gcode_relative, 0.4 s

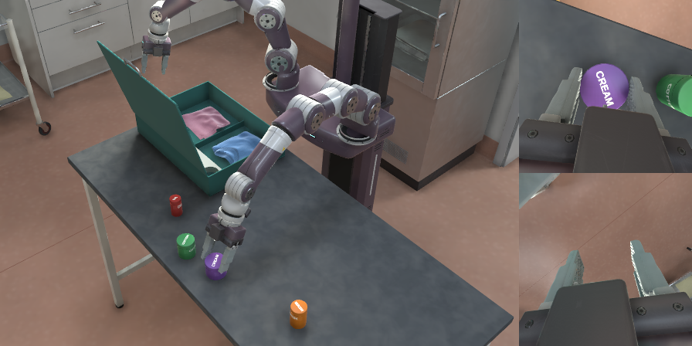R 386 -521 127, 20 -9 -98, 89 -40 22, 60. L 705 297 51, 47 7 -88, 14 -99 0, 57. Base. Camera 1283 1208 1317, -47 -58 -66, -78 63 0

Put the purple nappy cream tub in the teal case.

T2 G91 G1 X-32.0 Y-16.2 Z45.2 A0.0 B0.0 C-1.4 S47.3
